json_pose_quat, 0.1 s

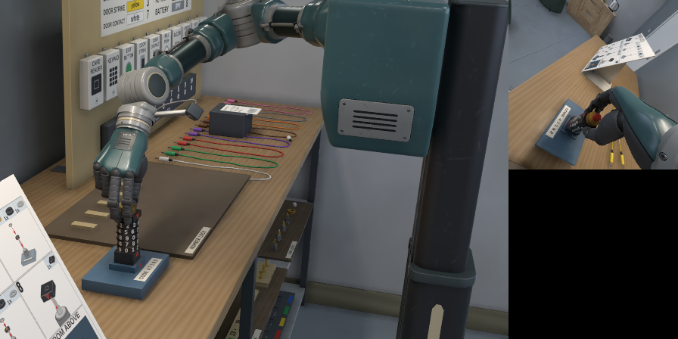R 435 16 129, 2 2 -100, -3 100 2, 29, tips 15 25 125, 24 69 126, 6 68 126, -10 41 58, -22 41 53. Base. Camera 16 1088 605, 17 -93 -32, -98 -20 6
{"arm": {"position": [0.435, 0.016, 0.129], "rotation": [0.010, -0.013, 1.000, 0.011], "gripper": 0.029, "thumb": [0.015, 0.025, 0.125], "index": [0.024, 0.069, 0.126], "middle": [0.006, 0.068, 0.126], "ring": [-0.010, 0.041, 0.058], "little": [-0.022, 0.041, 0.053]}, "base": [0.000, 0.000, 0.000]}

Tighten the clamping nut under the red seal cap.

{"arm": {"position": [0.435, 0.016, 0.128], "gripper": 0.034, "thumb": [0.015, 0.022, 0.124], "index": [0.024, 0.072, 0.126], "middle": [0.006, 0.071, 0.125], "ring": [-0.010, 0.041, 0.060], "little": [-0.021, 0.040, 0.054]}}
